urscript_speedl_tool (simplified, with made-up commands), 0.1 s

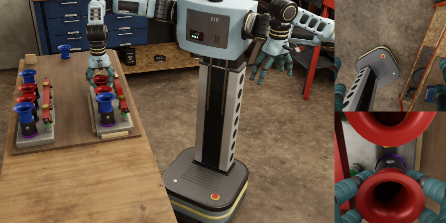R -267 731 1349, 0 100 0, -97 0 -25, 34, tips 19 -25 129, 19 26 129, -19 25 129, -19 -26 130. L 354 569 1119, 0 100 0, -87 0 -50, 112, tips 19 66 131, 19 -66 131, -19 -66 131, -19 66 131. Base. Camera 1702, 0 54 84, 100 -1 0

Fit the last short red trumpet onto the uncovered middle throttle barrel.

right: speedl(in_tool([0.000, -0.001, -0.006, 0.00, 0.00, 0.00]), a=5)
right: rq_move(74)
right: set_thumb([0.000, -0.022, 0.002])
right: set_index([0.000, 0.017, 0.002])
right: set_middle([0.000, 0.022, 0.001])
right: set_ring([0.000, -0.017, 0.002])
left: speedl(in_tool([0.000, 0.000, 0.000, 0.00, 0.00, 0.00]), a=5)
left: rq_move(0)
left: set_thumb([0.000, 0.000, 0.000])
left: set_index([0.000, 0.000, 0.000])
left: set_middle([0.000, 0.000, 0.000])
left: set_ring([0.000, 0.000, 0.000])
set_base([0.000, 0.000, 0.00])
